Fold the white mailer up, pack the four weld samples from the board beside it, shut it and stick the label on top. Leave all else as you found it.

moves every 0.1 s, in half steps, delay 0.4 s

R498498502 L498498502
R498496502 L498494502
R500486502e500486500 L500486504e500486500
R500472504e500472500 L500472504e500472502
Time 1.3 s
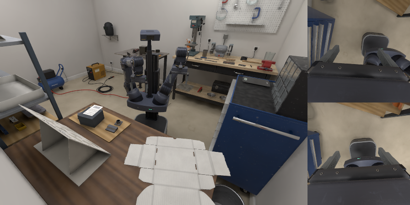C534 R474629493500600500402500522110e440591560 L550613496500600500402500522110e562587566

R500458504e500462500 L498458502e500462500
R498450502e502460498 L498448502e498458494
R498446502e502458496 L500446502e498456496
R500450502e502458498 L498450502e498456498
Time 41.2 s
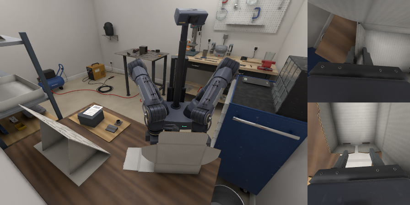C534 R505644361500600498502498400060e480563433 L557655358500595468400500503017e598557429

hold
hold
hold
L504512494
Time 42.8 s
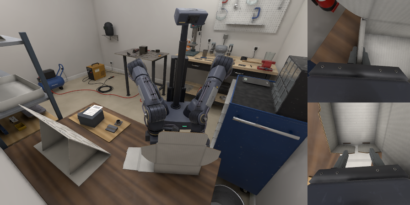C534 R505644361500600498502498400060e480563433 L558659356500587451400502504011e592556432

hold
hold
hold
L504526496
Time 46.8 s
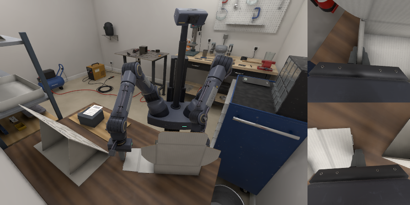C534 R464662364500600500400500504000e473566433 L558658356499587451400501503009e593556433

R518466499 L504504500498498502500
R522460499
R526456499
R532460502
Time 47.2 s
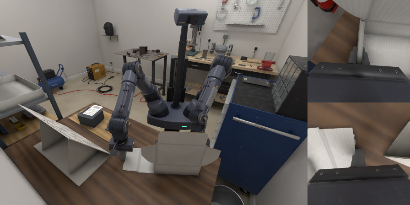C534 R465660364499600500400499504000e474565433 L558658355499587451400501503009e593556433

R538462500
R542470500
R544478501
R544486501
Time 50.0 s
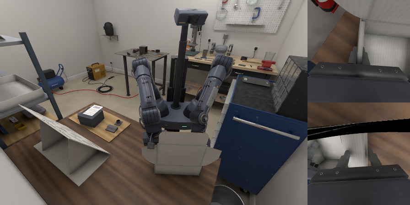C534 R511647362514599499401514504047e486561434 L558658355499587451400500503009e593556433

R487522485464500500500
R489518483462500502488
R485514483464500502500
R489512483464500502490
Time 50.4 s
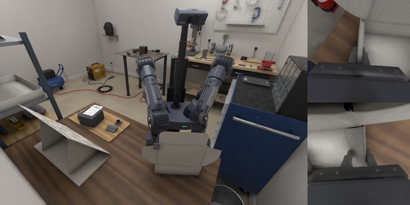C534 R508653361499599487400500504027e492559436 L558658355499587451400500503009e593556433

R487512483462500504491
R491510487470500502500
R492508492484502501500
hold
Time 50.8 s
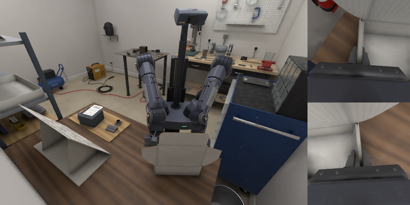C534 R506655358499594465400500504015e491556440 L558658355499587451400500502009e593556432

hold
hold
hold
R494510498
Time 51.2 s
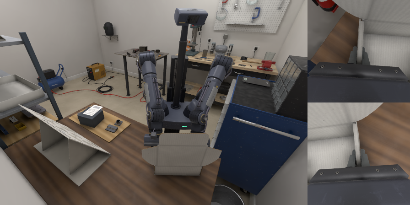C534 R506656356499587450400501503010e493554443 L558658355499587451400500501009e593556432

R494514498
R494520500
R496524500
R496530500
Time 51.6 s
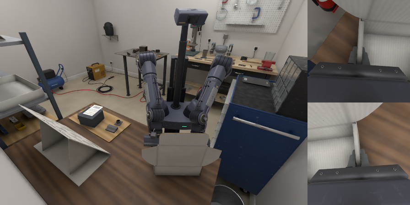C534 R506656356499587450400501503010e494554443 L558658355499587451400500501009e592556432

R496534500
R494534500500502506500
R492530500499502510508
R492530500499502516500
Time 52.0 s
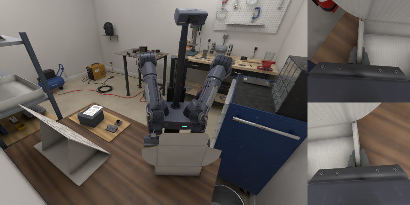C534 R506658356499587450400501503010e494555442 L558658355499587451400500501009e592556432

R490530499499504522500
R488530499499504526500
R488528499499506526500
R494528498497506520500
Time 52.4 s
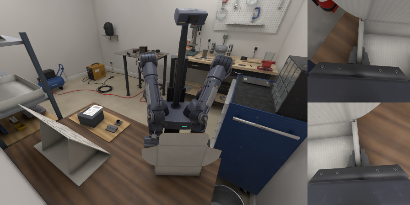C534 R505659356496587451400496502011e497555441 L558658355499587451400500501009e592556432

hold
hold
hold
hold
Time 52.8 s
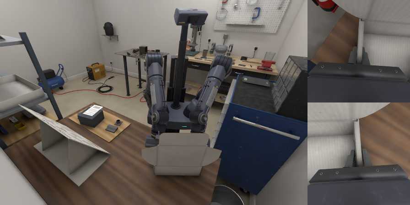C534 R504659356486587452401485501020e503555441 L558658355499587451400500501009e592556432

hold
R496516500496506500524 L498500494498504500535
R496504500494506496500 L497494490498506500500
R498480506494504496500 L497490490
R499452516494502498500 L500484498
R503416526494500498500 L502476508
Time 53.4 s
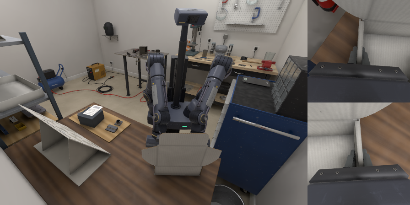C534 R504659356485586452401484501020e505555441 L558658355499587451400500501009e592556432

R502398534496500496482 L501472514
R496400540498502494500 L499466514
R484416543 L501462514
R459446554502506496500 L501458514
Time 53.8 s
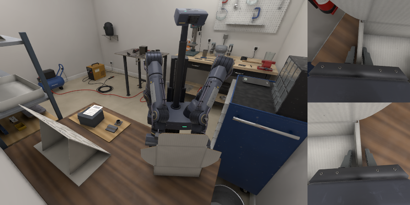C534 R504653358487586451401488504044e500551449 L558656354498587450400500504035e594555433

R434474566504510496500 L501456516
R420494574504512496500 L499456516
R413500577504514496500 L501456516
R413502577506514496500 L503456516500500502500
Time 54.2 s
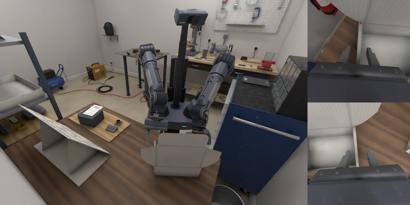C534 R503635365490586450401491505044e492547461 L558650356498587450400500504044e597553437

R416500575506514496500 L503454514500500504460
R416502575504514498500 L505456510502498508460
R416502575504514498500 L508456506503496512460
R418502573506512496500e450534575 L512456503503494518500
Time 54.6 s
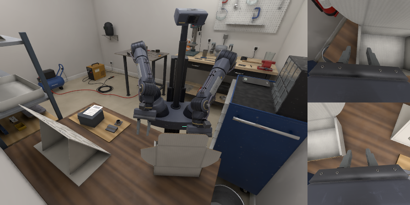C534 R487632380489588453401494512032e478547476 L558641359498587450400500504044e601551442

R418500573506512496500e456538576 L512456497503494522500
R418500575504514498500e466538574 L516458493505494526471
R413500577504514498500e476538575 L517460491506494528500
R416502575506514496500e484536567 L517462491504494530500
